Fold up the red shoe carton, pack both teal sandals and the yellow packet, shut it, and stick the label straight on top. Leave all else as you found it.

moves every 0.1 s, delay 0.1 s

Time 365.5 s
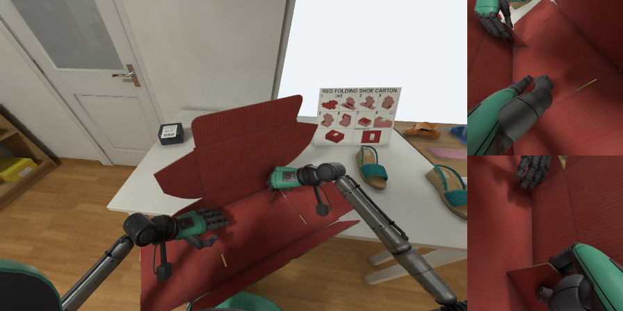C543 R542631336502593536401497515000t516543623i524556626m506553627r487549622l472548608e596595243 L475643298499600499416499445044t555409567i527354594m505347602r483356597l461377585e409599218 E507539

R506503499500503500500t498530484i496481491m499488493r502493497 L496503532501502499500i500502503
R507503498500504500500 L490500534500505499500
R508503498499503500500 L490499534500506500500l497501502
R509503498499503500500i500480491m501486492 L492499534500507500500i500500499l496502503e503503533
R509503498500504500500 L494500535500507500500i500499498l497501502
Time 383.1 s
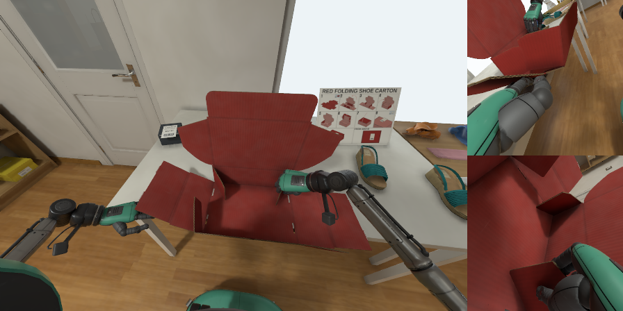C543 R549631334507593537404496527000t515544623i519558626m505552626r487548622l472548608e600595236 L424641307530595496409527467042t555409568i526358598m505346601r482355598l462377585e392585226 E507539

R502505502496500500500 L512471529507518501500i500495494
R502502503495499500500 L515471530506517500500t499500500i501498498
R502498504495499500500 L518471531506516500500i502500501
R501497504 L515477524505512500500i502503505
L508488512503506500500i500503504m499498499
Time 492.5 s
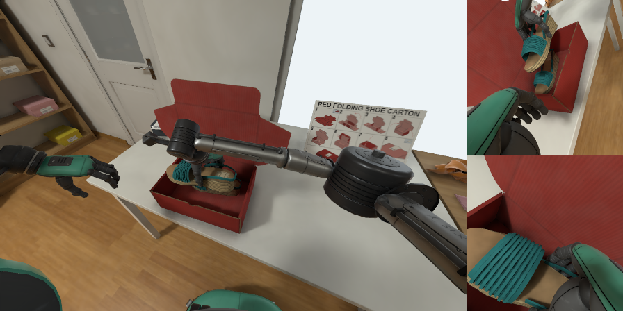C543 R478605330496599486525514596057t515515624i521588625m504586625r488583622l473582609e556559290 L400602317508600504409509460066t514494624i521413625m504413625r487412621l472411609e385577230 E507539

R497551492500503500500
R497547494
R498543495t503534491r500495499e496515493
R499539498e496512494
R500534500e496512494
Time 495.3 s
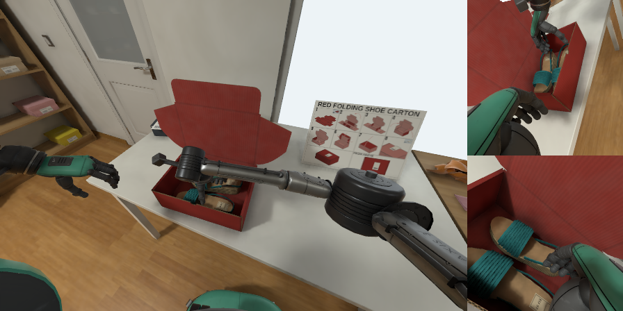C543 R483611325496599487528514595080t515498624i521593625m504592626r488593621l472594607e562565288 L400602317508600504409509460066t514494624i521413625m504413625r487412621l472411609e385577230 E507539

R510481497t500503501
Rt500503500
hold
hold
R521499500501493500500 L484499497500492501500
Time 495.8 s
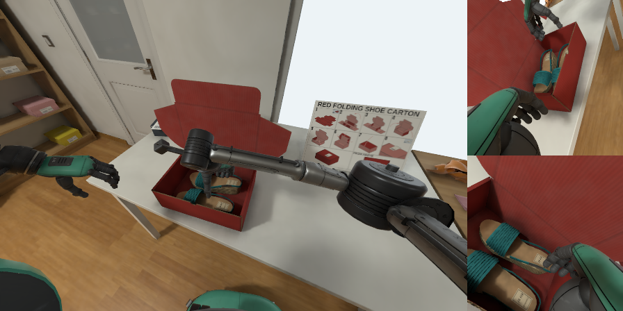C543 R486604324496599487528514595076t515501624i521593625m504592626r488593621l473594607e564564288 L400602317508600504409509460066t514494624i521413625m504413625r487412621l472411609e385577230 E507539

R543499500503486501500 L468499494500484503500
R557499500504483501500 L460499492500480503500
R557498499503483501500e566493476 L460498492500480504500
R556498499503483501500e563489471 L459499492500479504500
R554499500503483501500 L458499492500479504500
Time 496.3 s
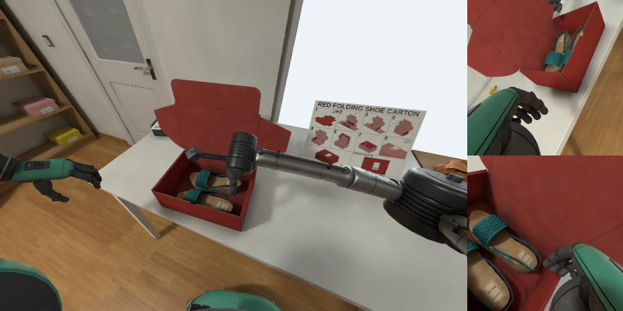C543 R508604324497600491504509599076t515501624i521593625m504592626r488593621l473594607e594562279 L383602314503600505423505437066t514494624i521413625m504413625r487412621l472411609e387579224 E507539

R554500499503483501500 L458499493500480504500
R555499499503484501500 L459499493500480504500
R556498499503484501500 L459499493500480504500
R555499499502483501500 L459499493500480504500
R555498500503483501500 L459499493500480504500
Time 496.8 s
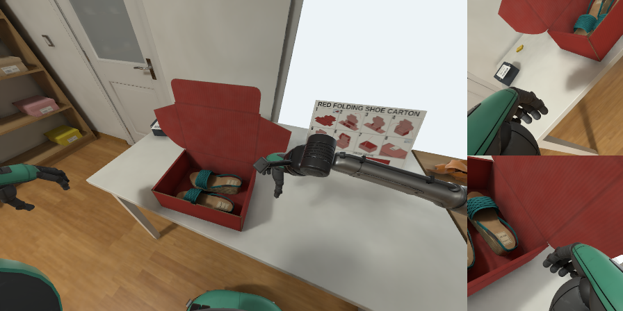C543 R536603324498600496474503597076t515501624i521593625m504592626r488593621l473594607e618555255 L362601311495600505450502413066t514494624i521413625m504413625r487412621l472411609e388579221 E507539

R555499500503483501500 L459499493500479504500e498496495
R555499500503483501500 L459499493500479504500
R555499499503483501500 L459499493500480504500
R555498499503483501500 L459499494500480504500
R556499500503483501500 L461499495500481504500
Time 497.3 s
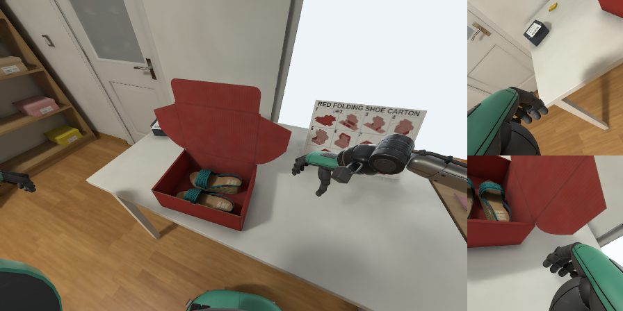C543 R564602323496600501447498585076t515501624i521593625m504592626r488593621l473594607e628547234 L341601307488599501484499401066t514494624i521413625m504413625r487412621l472411609e387577220 E507539

R555500500503483502500 L475499497500488503500
R555500500503483502500 L490499499500495502500
R555499499503482501500
R551499499503483501500
R532499499502489501500
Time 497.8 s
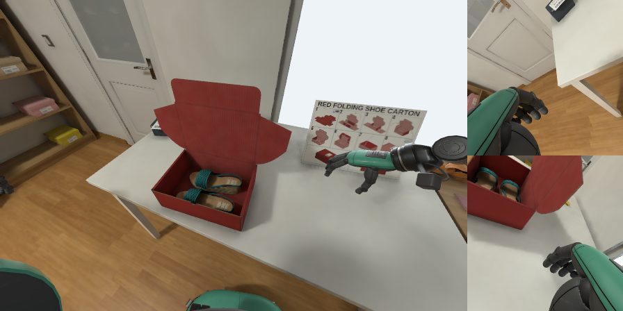C543 R592602323493600505424492565076t515501624i521593625m504592626r488593621l473594607e629544227 L332601305485599499499499400066t514494624i521413625m504413625r487412621l472411609e386577220 E507539

R512499500
R501500500500499499500
hold
R499500500
hold
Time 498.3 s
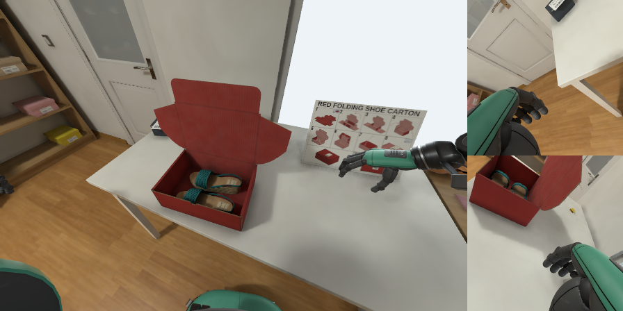C543 R598602323493600505420491560076t515501624i521593625m504592626r488593621l473594607e629544227 L332601305485599499498499400066t514494624i521413625m504413625r487412621l472411609e386577220 E507539

hold
L499499501
hold
hold
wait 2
B499503497
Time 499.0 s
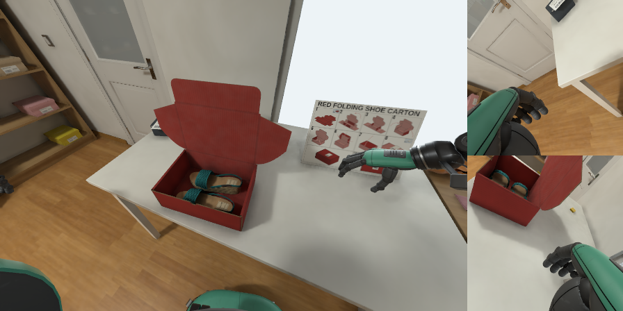C543 R597602323493600505420491560076t515501624i521593625m504592626r488593621l473594607e629544227 L332601306485599499498499400066t514494624i521413625m504413625r487412621l472411609e386577220 E507539

B498506492
B497510485
B496514478
B494519471
B492523465
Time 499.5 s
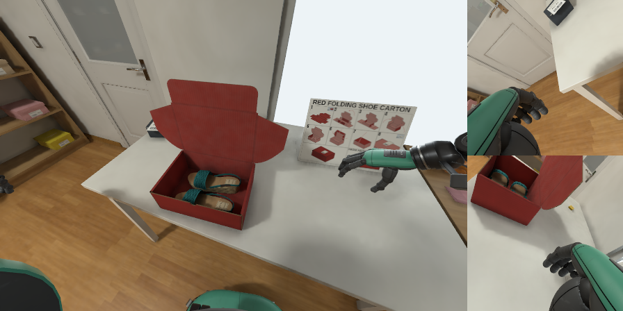C543 R597602323493600505420491560076t515501624i521593625m504592626r488593621l473594607e629544227 L332600306485599499498499400066t514494624i521413625m504413625r487412621l472411609e386577220 E507539

B491527459
B490531453
B490535448
B489539443
B488542438
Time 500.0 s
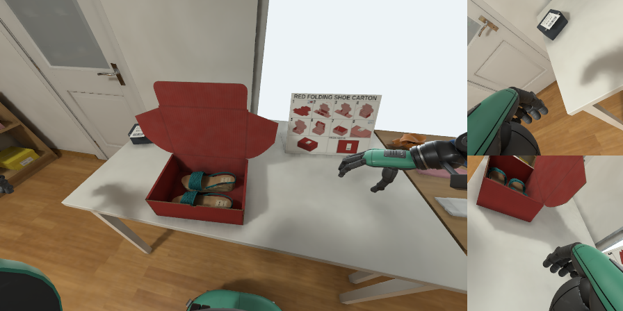C543 R597602323493600505420491560076t515501624i521593625m504592626r488593621l473594607e629544227 L332600306485599499498499400066t514494624i521413625m504413625r487412621l472411609e386577221 E507539

L499501500 B487544434
B487546430
B486549427
B486551424
B486553422
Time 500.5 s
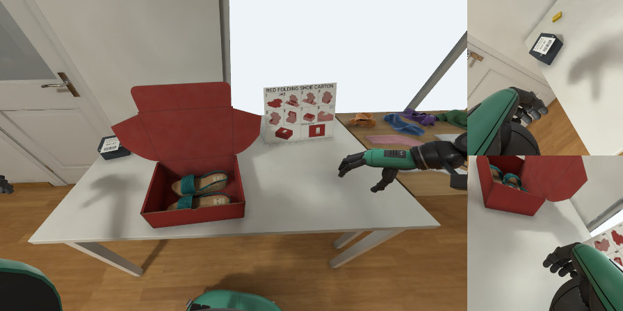C543 R597602323493600505420491560076t515501624i521593625m504592626r488593621l473594607e629544227 L332600306485599499498499400066t514494624i521413625m504413625r487412621l472411609e386577221 E507539

B485553420
B485554419
B485555419
B485555419
B485554419
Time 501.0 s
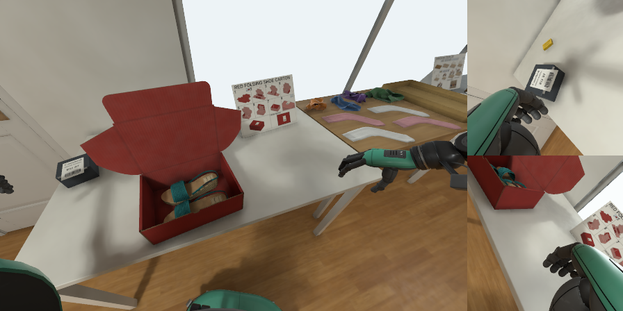C543 R597602323493600505420491560076t515501624i521593625m504592626r488593621l473594607e629544227 L332601306485599499498499400066t514494624i521413625m504413625r487412621l472411609e386577221 E507539

B486553420
B486553422
B486551424
B486549426
B486546430
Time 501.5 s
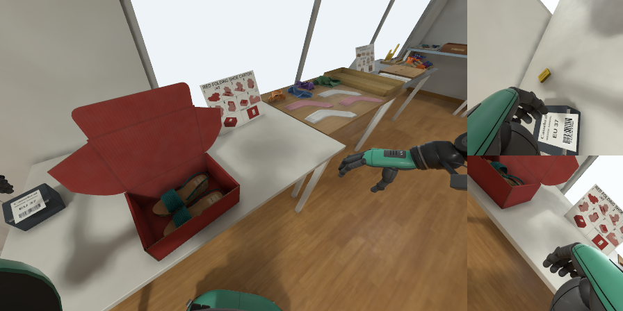C543 R597602323493600505420491560076t515501624i521593625m504592626r488593621l473594607e630544227 L332601306485599499498499400066t514494624i521413625m504413625r487412621l472411609e386577221 E507539

B487544434
B488541438
B489538443
B490535448
B491532453
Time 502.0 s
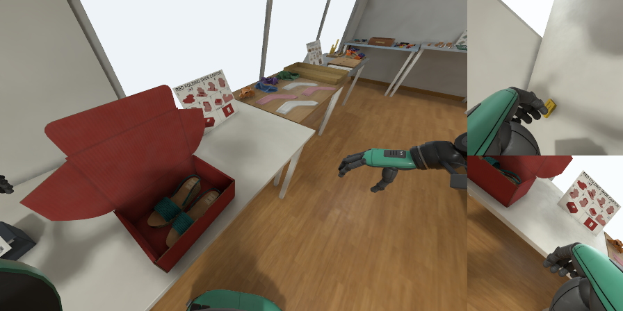C543 R597602323493600506420491560076t515501624i521593625m504592626r488593621l473594607e630544227 L332601306485599499498499400066t514494624i521413625m504413625r487412621l472411609e386577221 E507539

R501500500 B491527459
B492523465
B494519471
B495515478
B496510485
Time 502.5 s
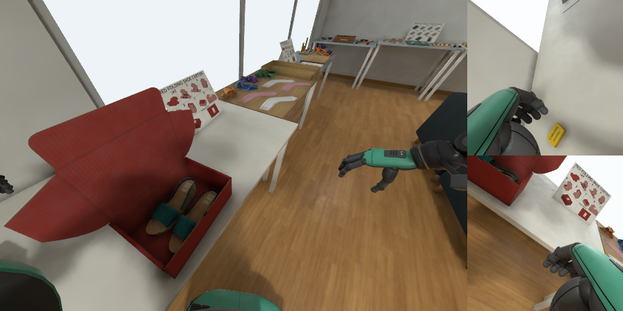C543 R597601323493600506420491560076t515501624i521593625m504592626r488593621l473594607e630544227 L332601306485599499498499400066t514494624i521413625m504413625r487412621l472411609e386577221 E507539

B498506491
hold
hold
hold
hold
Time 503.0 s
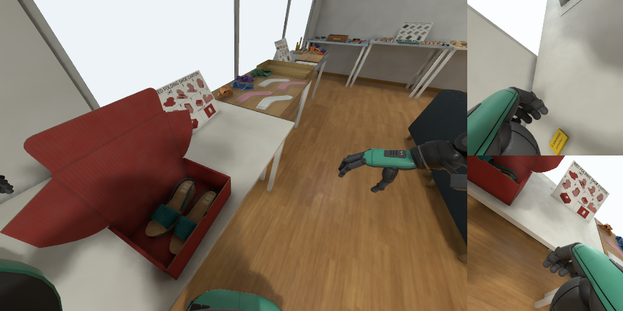C543 R597602323493600505420491560076t515501624i521593625m504592626r488593621l473594607e629544227 L332601306485599499498499400066t514494624i521413625m504413625r487412621l472411609e386577220 E507539

hold
E501500
E515502
E542505
E578508
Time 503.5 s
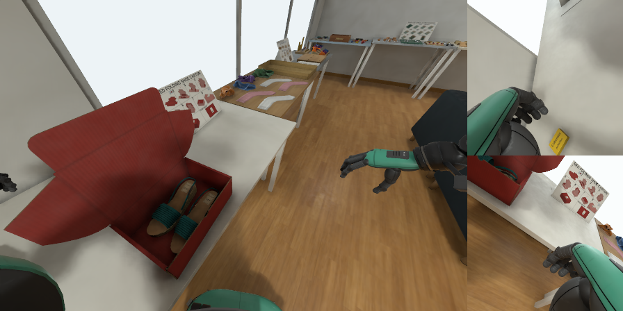C544 R602601319493600506423491564076t515501624i521593625m504592626r488593621l473594607e629544221 L336601314485599500494499400066t514494624i521413625m504413625r487412621l472411609e386576226 E510540

E610511
E631513
E637514
E626513
E599511
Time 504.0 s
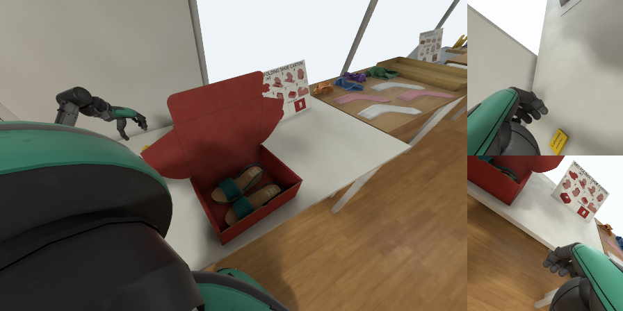C546 R636601244498600509474491596076t515501624i521593625m504592626r488593621l473594607e602543149 L417600394488599509437499422066t514494624i521413625m504413625r487412621l472411609e407576294 E545543

E562507
hold
hold
hold
hold
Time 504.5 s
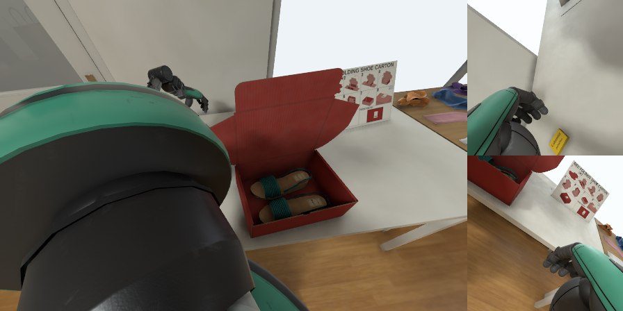C547 R637600215500600509495491599076t515501624i521593625m504592626r488593621l473594607e583543129 L454599409490599511422499438066t514494624i521413625m504413625r487412621l472411609e423575313 E558545

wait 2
L497510513501494501500
L494521525501487501500
L493528532502484501500
L493528533502483501500
L493527533502483502500
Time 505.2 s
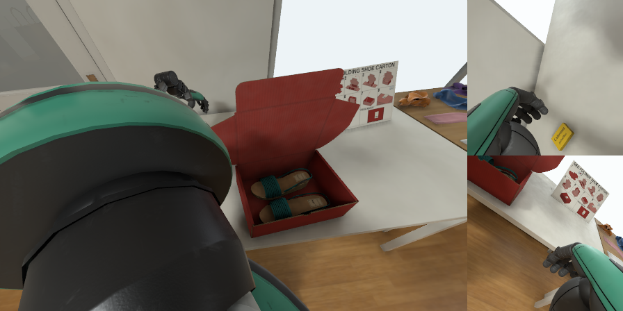C547 R637600215500600509495491599076t515501624i521593625m504592626r488593621l473594607e583543129 L452608418487599510433499426066t514494624i521413625m504413625r487412621l472411609e426575318 E558545

L493527532502483502500
L493527532503484502500
L493525530503485502500
L495516520502490501500
hold
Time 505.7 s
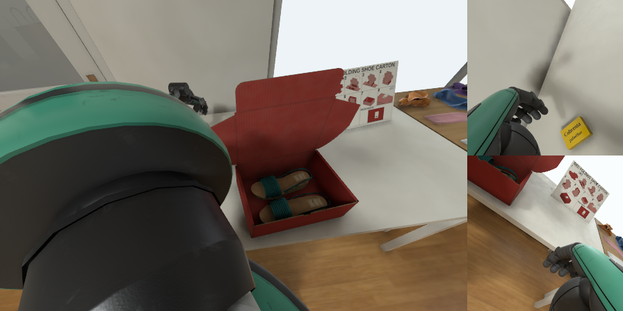C547 R637600215500600509495491599076t515501624i521593625m504592626r488593621l473594607e583543129 L449621434482598508456499410066t514494624i521413625m504413625r487412621l472411609e434572327 E558545

L499501501
hold
hold
L502516500501505500500t501494500i500506500m500505500r500506500l500503500
L503532501501510500500l500503500
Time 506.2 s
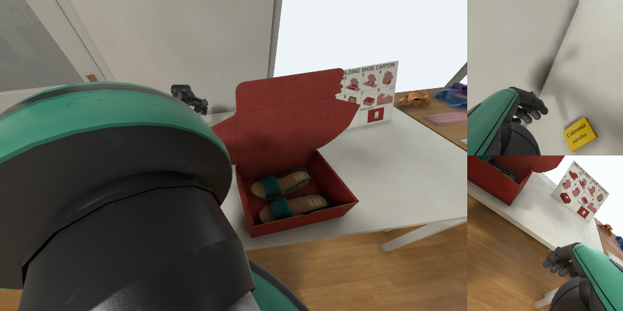C547 R637600215500600509495491599076t515501624i521593625m504592626r488593621l473594607e583543130 L449622435482598509457500410066t514494624i521413625m504413625r487412621l472411609e435572327 E558545

L502542500500508500500t500494500m500505500l500502500
L501538501500504500500t500496500m500501500r500503500l500502499
L500533500t500490500i500505500m500502500l499500498
L500525500t500499500i500501500m500501500l499496498
L500514500m500502500l499499499
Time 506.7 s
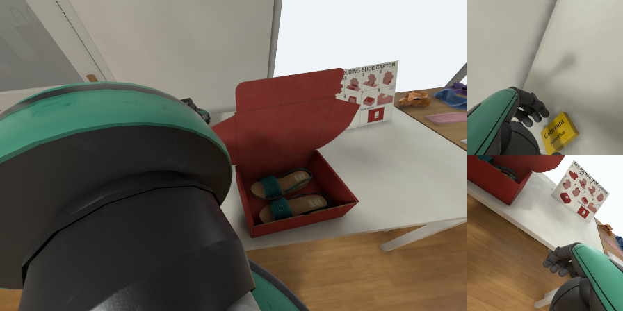C547 R637600215500600509495491599076t515501624i521593625m504592626r488593621l473594607e583543129 L449641435482598511448500414048t515483624i521421625m504418625r487419621l473419611e442575329 E558545

Lm500501500l500499499
hold
Li501498500
Li501498501
Lt500495500i501504500m500505500r500505500l500505500
L500502499i500504500
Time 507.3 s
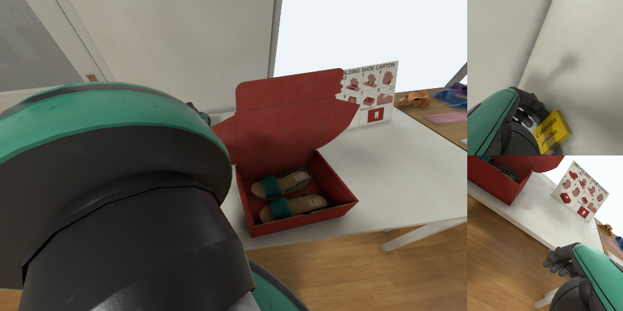C547 R637600215500600509495491599076t515501624i521593625m504592626r488593621l473594607e583543130 L450642435483598511448501414051t515486624i521421625m504420625r487419621l473417609e443576329 E558545

Li500505500m500505500r500505500l500505500
Lt500496500m500505500r500505500l500505500
Li500505500m500505500r500505500l500505500
Lt500497500m500505500r500505500l500505500
Lt500502500i501505500m500501500r500505500l500505500
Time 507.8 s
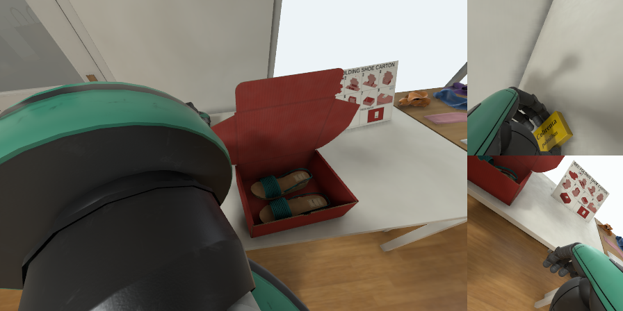C547 R637600215500600509495491599076t515501624i521593625m504592626r488593621l473594607e583543130 L450642435483598512448501414039t515480624i520425625m504428625r487428621l473426609e443576329 E558545

Li501505500r500505500l500505500
Lt500501500m500499500r500505500l500505500
Li500506500r500505500l500505500
Li500506500r500505500l500505500
Li500506500r500505500l500505500
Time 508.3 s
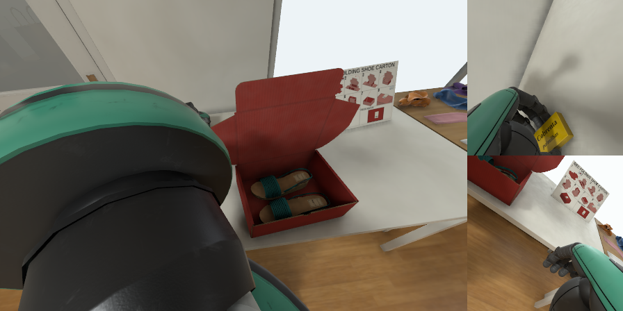C547 R637600215500600509495491599076t515501624i521593625m504592626r488593621l473594607e583543130 L450642435483598512448501414039t515482624i521428626m504427626r487435621l472434609e443576329 E558545

Lt500496500i500503500m500502500r500499500l500498500
Lt501488498i500505498m500503499r501497500
Lt501481497i500508498m500505499
Lt501482496i500510497r500501500
Lt501483497i499512498m500505499r500502499l500501500
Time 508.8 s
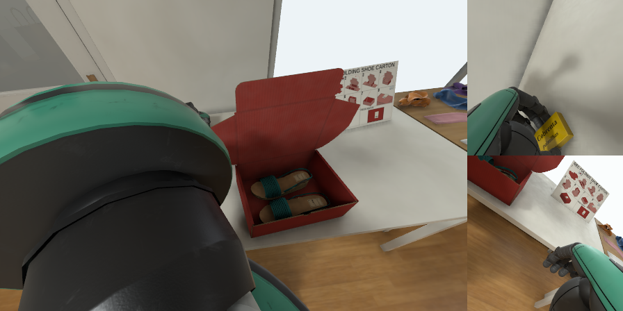C547 R637600215500600509495491599076t515501624i521593625m504592626r488593621l473594607e583543130 L450642435483598512448501414035t515479624i521429626m504429625r488434621l472433609e443576329 E558545

Li499513497r500503499
hold
Lt500483496i500512497
hold
L499499499
L499484499
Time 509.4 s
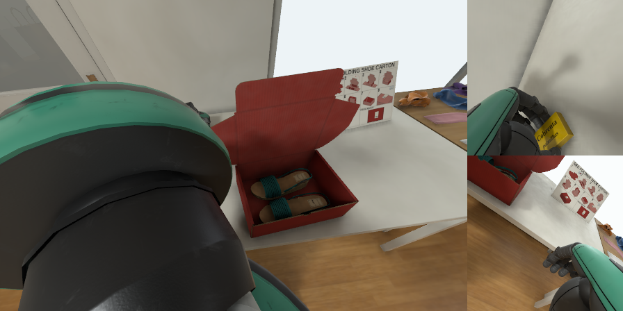C547 R637600215500600509495491599076t515501624i521593625m504592626r488593621l473594607e583543130 L450642435483598512448501414035t515480624i521430626m504430625r487435621l472434609e443576329 E558545

L499465499
L500452498t500484497i500511498r500501500
L502450493t501482496r500502500
L504453484500502500500
L506455474499504500500i499512497
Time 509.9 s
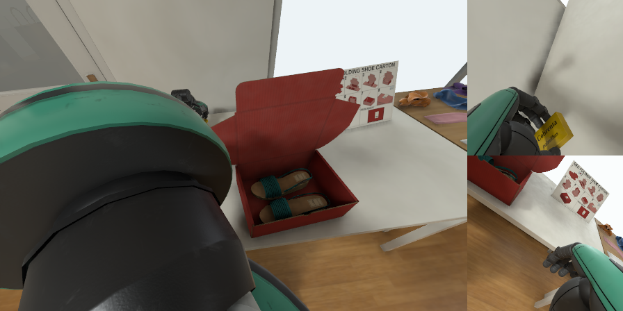C547 R637600215500600509495491599076t515501624i521593625m504592626r488593621l473594607e583543129 L450621432482598512448501415035t515480624i521430626m504430625r487435621l472434609e432573324 E558545

L506460463499505500500r500503499
L507462457499505500500
L507465454499505500500
L507467457499506500500
L505479472
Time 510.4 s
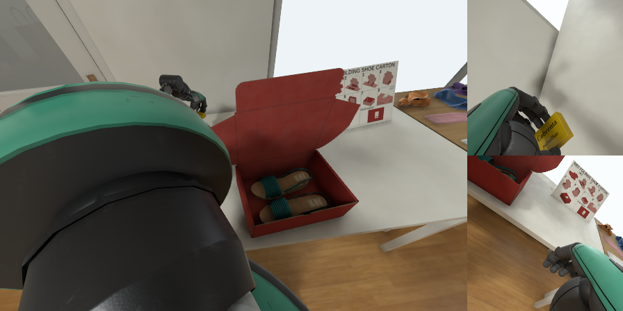C547 R637600215500600509495491599076t515501624i521593625m504592626r488593621l473594607e583543130 L454602412483598514440501420035t515480624i521430626m504430625r487435621l472434609e423577310 E558545

L502492489
hold
Lt500488498i500509498m500503499r501502500
hold
L500499499
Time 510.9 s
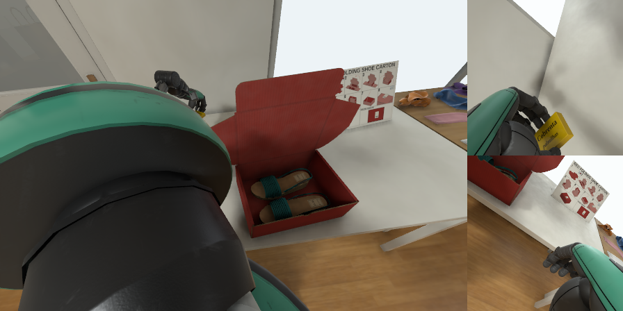C547 R637600215500600509495491599076t515501624i521593625m504592626r488593621l473594607e583543129 L454600409483598513439500421035t515480624i521430626m504430625r488436622l472434609e422577309 E558545

Lt500487498
B500498504
B500494512
B501490521
B501486530
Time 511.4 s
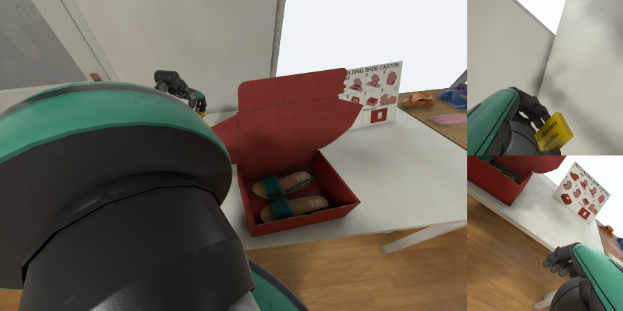C547 R637600215500600509495491600076t515501624i521593625m504592626r488593621l473594607e583543129 L454600409484598513439500421035t515480624i521430626m504430625r488436622l472434609e422577309 E558545

B502482539
B502477547
B503474554
B503470562
B504468569
